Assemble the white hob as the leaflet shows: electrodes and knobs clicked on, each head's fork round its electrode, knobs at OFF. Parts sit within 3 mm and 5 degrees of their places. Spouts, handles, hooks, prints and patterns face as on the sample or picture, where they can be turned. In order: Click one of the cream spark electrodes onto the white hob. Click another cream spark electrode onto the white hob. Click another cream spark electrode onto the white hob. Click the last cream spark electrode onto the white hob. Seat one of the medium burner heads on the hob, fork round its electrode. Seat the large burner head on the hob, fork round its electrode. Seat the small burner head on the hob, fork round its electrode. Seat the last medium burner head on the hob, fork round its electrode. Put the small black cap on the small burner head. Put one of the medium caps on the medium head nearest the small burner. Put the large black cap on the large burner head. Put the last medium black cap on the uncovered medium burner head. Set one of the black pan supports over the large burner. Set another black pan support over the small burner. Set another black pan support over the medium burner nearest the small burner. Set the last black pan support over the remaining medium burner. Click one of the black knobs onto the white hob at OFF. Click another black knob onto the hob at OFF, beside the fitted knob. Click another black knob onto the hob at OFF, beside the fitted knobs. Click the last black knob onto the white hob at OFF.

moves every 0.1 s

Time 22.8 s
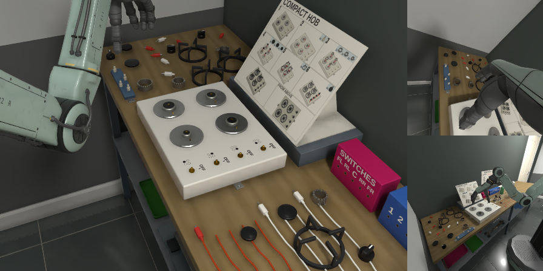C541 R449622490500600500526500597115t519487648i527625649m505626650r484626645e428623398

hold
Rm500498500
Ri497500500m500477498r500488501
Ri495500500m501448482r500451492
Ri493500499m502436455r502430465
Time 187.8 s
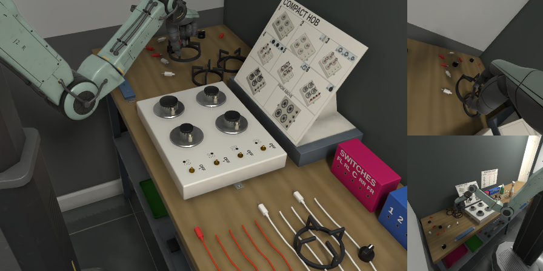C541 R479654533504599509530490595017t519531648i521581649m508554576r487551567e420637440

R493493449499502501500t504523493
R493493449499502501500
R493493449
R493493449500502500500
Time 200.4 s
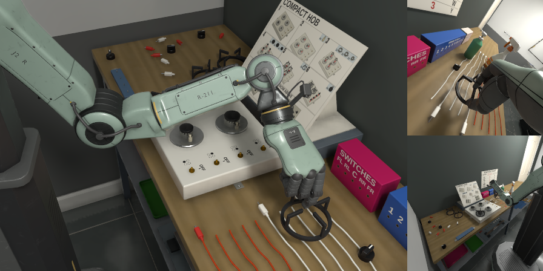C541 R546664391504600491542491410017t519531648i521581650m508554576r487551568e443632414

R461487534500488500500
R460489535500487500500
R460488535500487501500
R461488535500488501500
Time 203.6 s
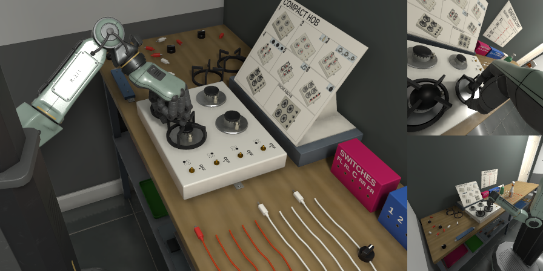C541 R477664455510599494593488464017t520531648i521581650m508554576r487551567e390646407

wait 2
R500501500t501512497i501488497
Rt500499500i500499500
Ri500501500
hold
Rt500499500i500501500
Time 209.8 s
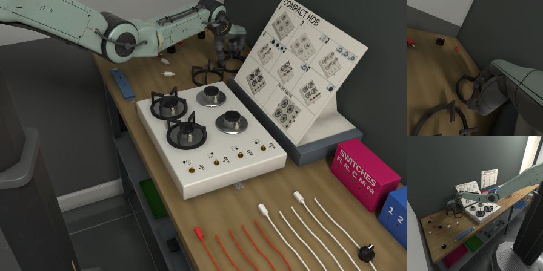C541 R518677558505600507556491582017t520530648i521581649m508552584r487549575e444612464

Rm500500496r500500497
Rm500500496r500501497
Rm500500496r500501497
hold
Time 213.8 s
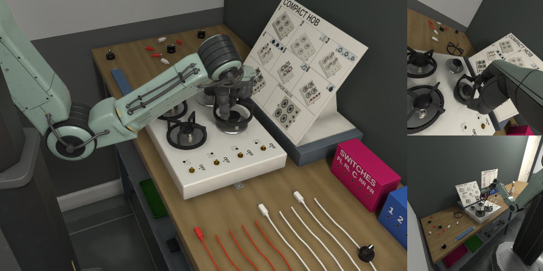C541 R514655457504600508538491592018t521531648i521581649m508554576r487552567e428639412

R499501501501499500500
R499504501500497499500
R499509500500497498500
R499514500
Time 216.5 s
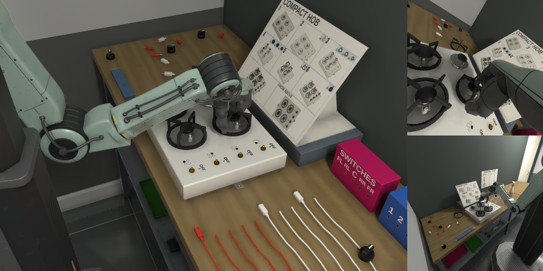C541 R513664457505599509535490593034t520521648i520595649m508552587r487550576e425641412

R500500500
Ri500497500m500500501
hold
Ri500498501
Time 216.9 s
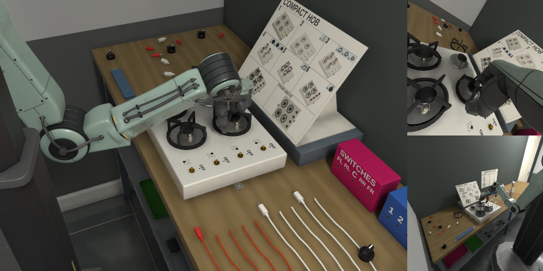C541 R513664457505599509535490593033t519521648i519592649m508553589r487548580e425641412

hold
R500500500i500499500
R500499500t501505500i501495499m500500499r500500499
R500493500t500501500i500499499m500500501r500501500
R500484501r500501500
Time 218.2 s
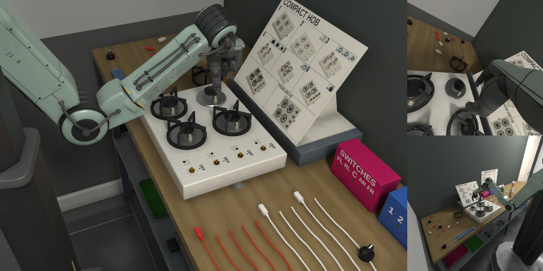C541 R508651485503600508526491596031t519522648i519591649m508553590r487548580e432636423

R490506551500496500500
R490508551500496500500
R490511549501496500500
R490515547501496500500
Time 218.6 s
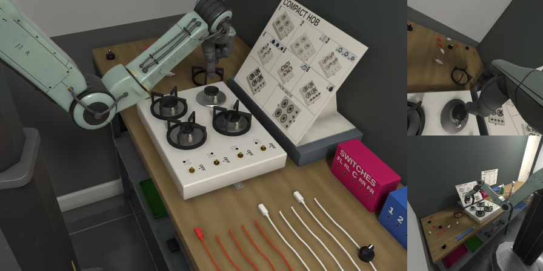C541 R504653505502600508521492598031t519522648i519591649m508553590r487548580e434634433

R491521545501496500500
R492526543501497500500
R492527538501497500500
R494524530501497499500
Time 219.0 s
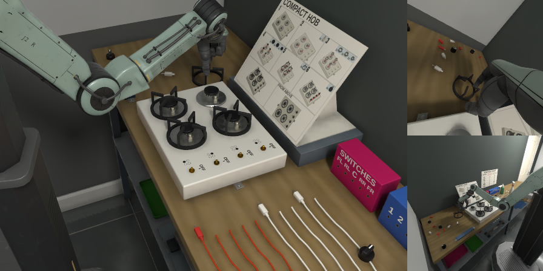C541 R500665527501600508515492599031t519522648i519591649m508553590r487548580e434631441

R496517520
R498509510
R500503504501500500500
hold
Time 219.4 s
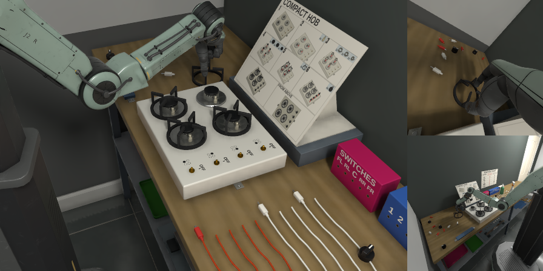C541 R499670533501600508513492599031t519522648i519591649m508553590r487548580e435629444

hold
hold
hold
R499500500
hold
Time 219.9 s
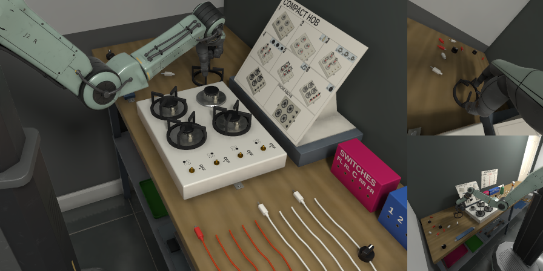C541 R499670533501600508513491599031t519522648i519591649m508553590r487548580e434630443

hold
hold
R501510500t500503500i500498500
R501519501t500507500i500494500
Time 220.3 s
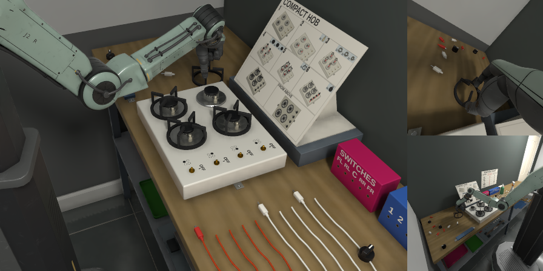C541 R499673533501600508513492599029t519523648i519590649m508552590r487548580e434630443

R501517501501500500500t500510500i501491500
R500510500t500510500i501489500
Rt500501500i500499500m500500499r500500499
R500502500t501507498i501494498m500500497r500500497
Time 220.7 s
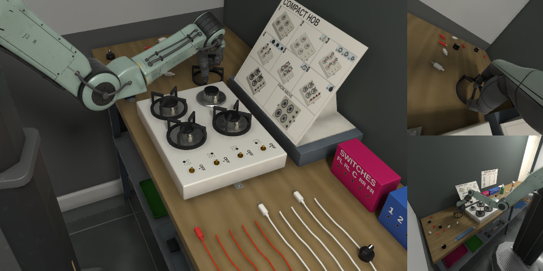C541 R500676533501600509513491599019t519530649i520583650m508552590r487548580e434630443

R500502500t502516495i503484495m500499496r500500496
Rt502521494i503480494m500500496r500500496
Rm500500496r500500496
Rt502522494i503478494m500500496r500500497
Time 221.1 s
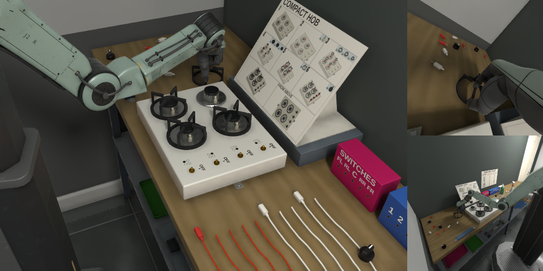C541 R500677533501600509513491599016t520532648i521582649m508552584r487549574e434630443

Rm500500496r500500497
Rm500500496r500501497
hold
Rm500500496r500501497
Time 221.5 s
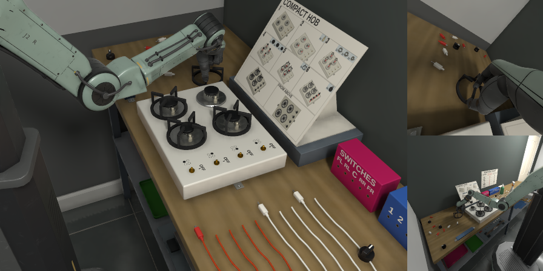C541 R500677533501600509513491599016t520532648i521582649m508552580r487549571e434630443

hold
R500499500m500501497r500501497
R500498500
R500493499
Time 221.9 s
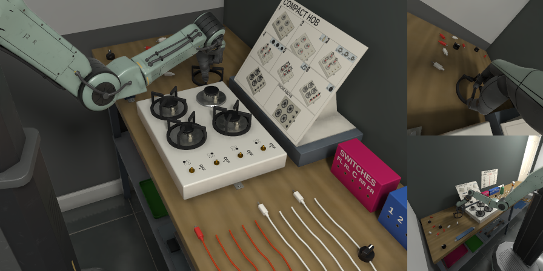C541 R500676533501600509513491599017t519532648i521582649m508553576r487550568e434630443

R500487498m500501499r500501499
R500478493500501500500
R500469486500502500500
R500465478500503500500
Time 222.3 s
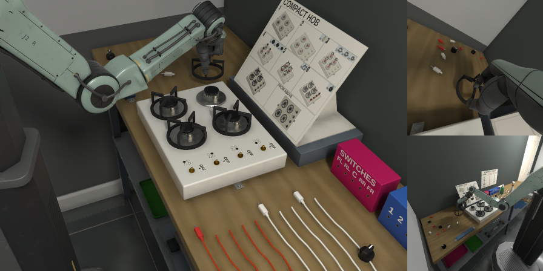C541 R500666529501600509515491598017t519532648i521582649m508554575r487551567e434631442

R500465471500505500500
R500468464500506500500
R500472460500506500500
R501479457500506501500
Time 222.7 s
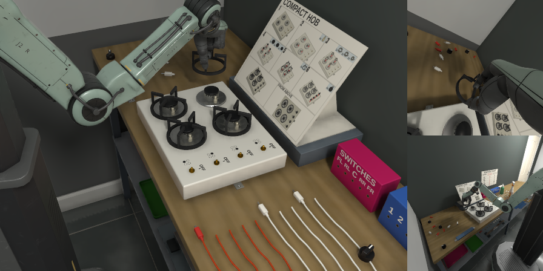C541 R500652513503600509524490597017t519532648i521582649m508554575r487551567e431634435

R501487455500506501500
R500497455500507500500
R500505456500507500500
R500508463499505501500
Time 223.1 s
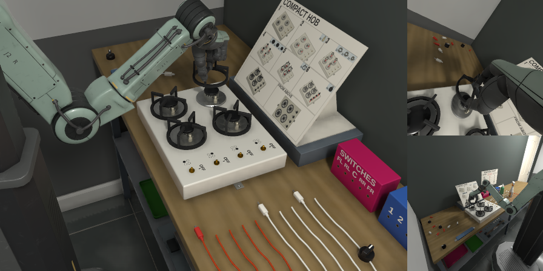C541 R499652493504599509534490594017t519532648i521582649m508554575r487551567e425639425

R501508473499504501500
R501505485
R500502494500501500500
hold
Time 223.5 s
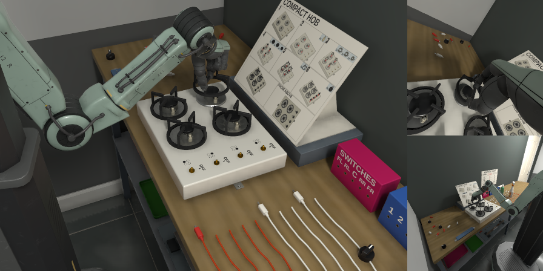C541 R500654488503600509536491593017t519532648i521582649m508554575r487551567e422640422

R500500499
hold
hold
hold
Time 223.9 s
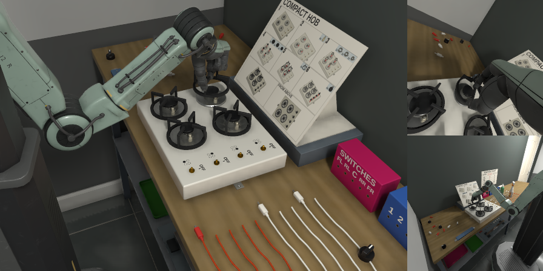C541 R500654487503600509536491593017t519532648i521582649m508554575r487551567e422641422

R499502499501500499500
R499506499501501497500
R499512499
R500516499
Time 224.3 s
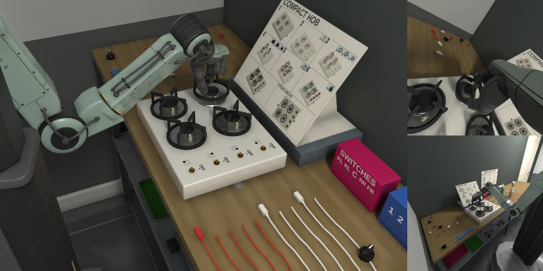C541 R499659487506599509537490592017t519532648i521582649m508554575r487551567e419642420

R500516499501501499500
R500512500t504522494
R499508500
R499504500
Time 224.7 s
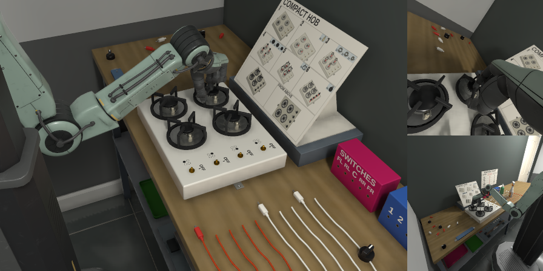C541 R499664487506599510538489592017t521532648i521582649m508554575r487551567e417642419

R500502500
hold
hold
R500501500t501517496i502483496
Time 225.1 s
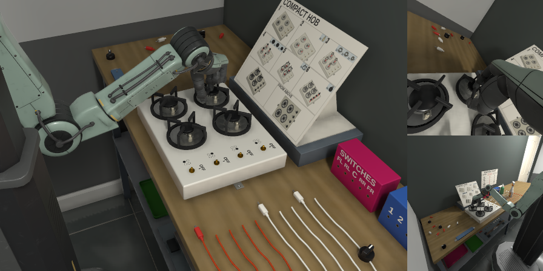C541 R500664487507599510538488592017t521532648i521582649m508554575r487551567e416643419

Rt500506499i500494499
Rt500499500i500501500
hold
Rt500499500
Ri500501500
Rt500497500i500503500
Rt500491500i500508500m500499504r500499504
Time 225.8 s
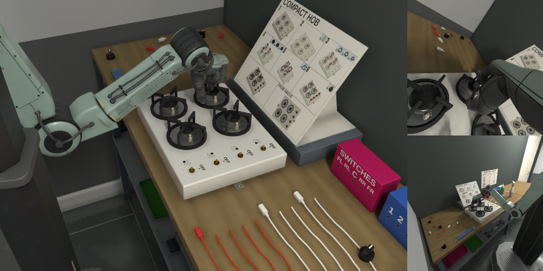C541 R500664487507599510538488592021t520529648i521585649m508554575r487551567e416643419

R500501500t500488500i500512500m500498508r500499506
Rt499492500i499513500m500499510r500499507
Ri499510500m500499508r500499507
Ri499502500m500500506r500499506
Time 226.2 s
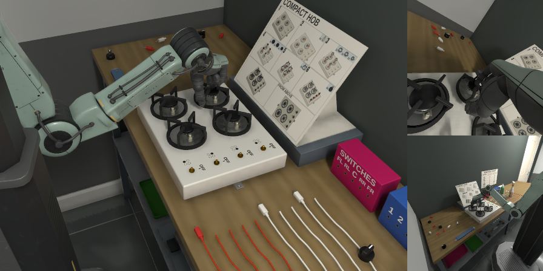C541 R500665487507599510538488592038t520519648i520598649m508552586r487550575e416643419

Ri500498501r500499504
Ri500496501r500499502
Ri500496500m500500501r500499501
hold
Ri500498500
Ri500499500
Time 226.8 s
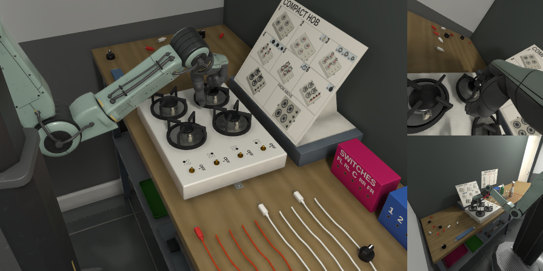C541 R500664487507599510538488592036t519518648i520594650m508552589r487548579e416643419

R500498500t500504500i500495500
R500496500t500508500i500492500
R500490500t500510500i500490500
R499483501t500502500i500497500
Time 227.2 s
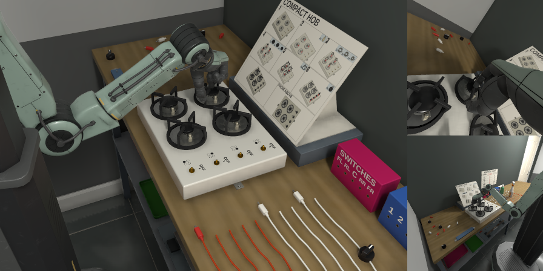C541 R500661487507599510538488592023t519526648i520586650m508552589r487548579e417642419

R498477505499499500500t501509499i501490498m500500498r500501498
R496475512499498500500t500499500i500498500m500501500r500500501
R492479524499496499500t500502501i500498501r500500501
R488486535498495498500t500502500i500498500m500500501r500500501
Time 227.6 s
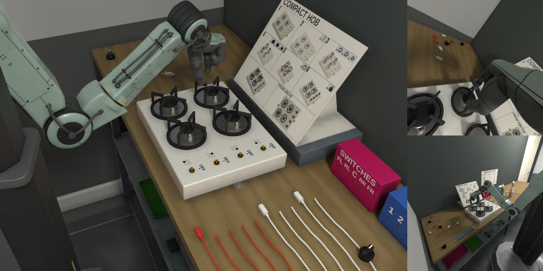C541 R497652495508599509534489594021t520528649i520583650m508553589r487548580e421641423

R485493543497494497500t501514498i502486497m500500497r500500497
R483498547497493497500t500501500i500501500m500500501r499500500
R483504548498493497500i499505501r500500501
R483509547499493497500
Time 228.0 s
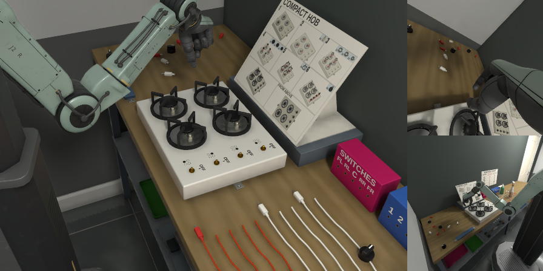C541 R490652516511599505523493597016t520531648i520581650m508553590r486548579e423638433

R483513546499493497500
R484514546499494496500
R484515547499494496500
R483515547499493497500
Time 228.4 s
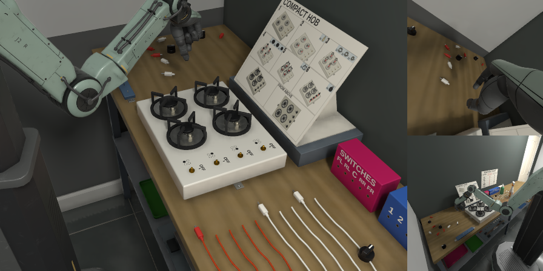C541 R484657534515599503515495599018t520530649i520582650m508553590r487549580e423635443

R483515546499493497500
R484515546499493496500
R484515546499493496500
R484515546500494496500
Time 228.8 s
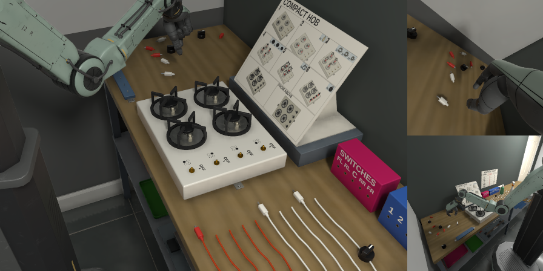C541 R477664555520598502504498600018t520530649i520582650m508553590r487549580e423629455

R484515546500494496500
R483515546500493496500
R484514544500493496500
R486514541500494497500
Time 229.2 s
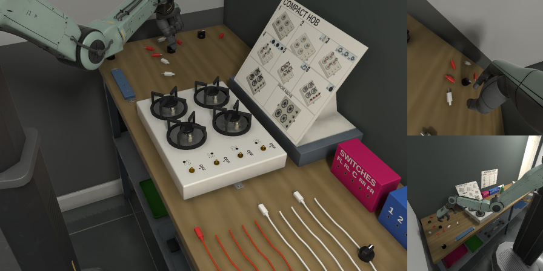C541 R470671578526597502492500600018t520530649i520582650m508553590r487549580e423620468

R488512535500495497500
R490509529501496497500
R494506519501497498500
R498503509
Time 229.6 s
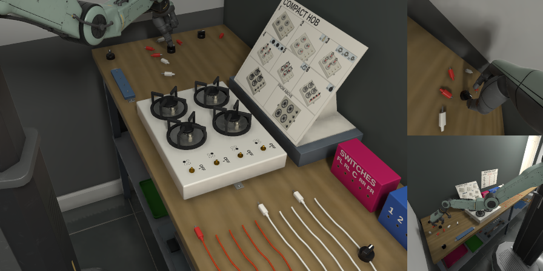C541 R466675589529596503487501599018t520530649i520582650m508553590r487549580e423610479

R500501503
hold
hold
hold
hold
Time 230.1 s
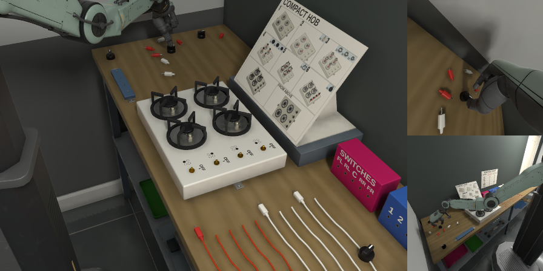C541 R466675589529596503487500599018t520530649i520582650m508553590r487549580e423609480

R501504500t500503500i500497500
R502508500t500505500i500495500
R502512501t500505500
R501513501t500504500i501495500
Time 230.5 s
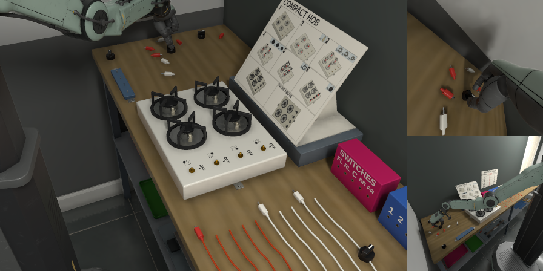C541 R467678590529596503487500599012t520534649i520578650m508553590r487549580e424607481

R500508500t500504500i501495500
Ri501495500
Rt499504500i500495500
Rt499504500i500495500
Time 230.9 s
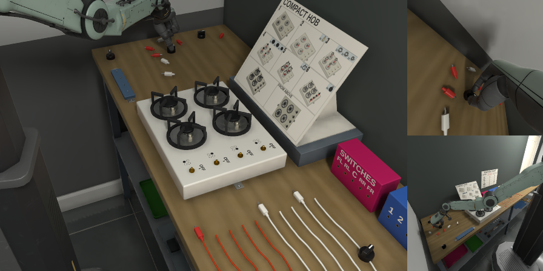C541 R467680590529596503487500599004t519539649i521572650m508553590r487549580e424607481

Rt500504500i500495500
Rt500504500i500495500
Rt501500500i501495500
Rt500501500i500498500
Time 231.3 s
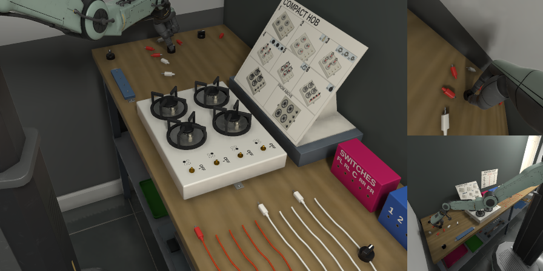C541 R467680590529596504487500599001t519540649i522568651m508553590r487549580e424607481

Rt501507498i501493498m500500498r500500499
Rt501514496i502489496m500499496r500500496
Rt502517494i503485494
Rt502516495m500500496r500500496
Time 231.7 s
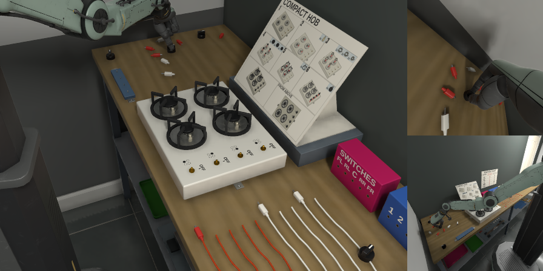C541 R467680590529596504487500599000t519543648i522567651m508552586r487549576e424607481

Rt502516495i503484494m500500496r500500497
R500500500i502483494m500500496r500500497
R500498500m500500496r500500497
R500493499m500500496r500501497
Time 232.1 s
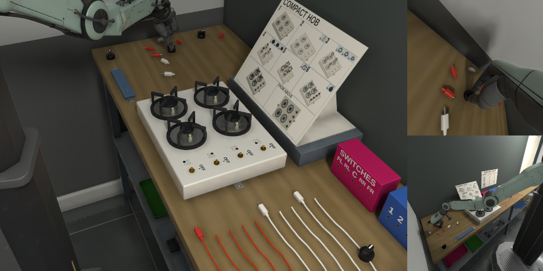C541 R467680590529596503487500599000t519543648i522567651m508552582r487549573e424607481

R501486497
R505480490501499500500m500500497r500501497
R509476481
R514478471500498500500m500501498r500501497
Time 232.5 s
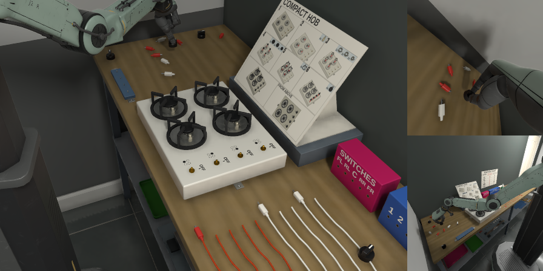C541 R469670583529596505486499599000t519543648i522567651m508552578r487550569e424613475

R517480465
R520483459499498500500
R522485454499497500500t503515495m500501499r500501500
R523487452500497500500
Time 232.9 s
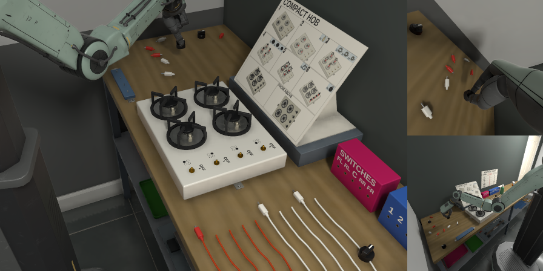C541 R478663565529595506482499598000t519543648i522567651m508554576r487551568e426623463

R523488452500498500500
R523488452499498500500
R523488452499498500500
R524487452499497500500
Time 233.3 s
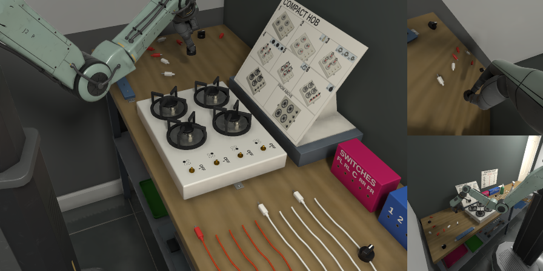C541 R487658543529595508478498598000t519543648i522567651m508554576r487551568e428629450

R524487452
R523487452499498501500
R523488452499497501500
R524489452499497500500
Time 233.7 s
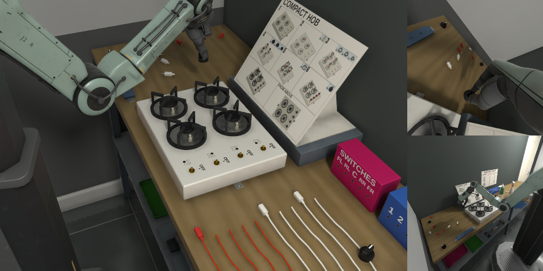C541 R497652522529595509474498597000t519543648i522567651m508554576r487551568e432632441

R524490452499498500500
R523492452499498500500
R524495451500497500500
R524498451
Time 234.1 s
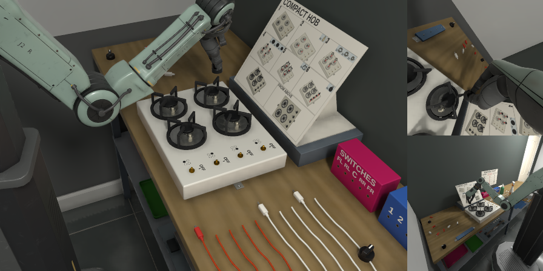C541 R507649500529595511470498595000t519543648i522567651m508554576r487551568e436633432

R524499451499498500500
R524500451499497500500
R524500451499497500500
R524500450499498500500
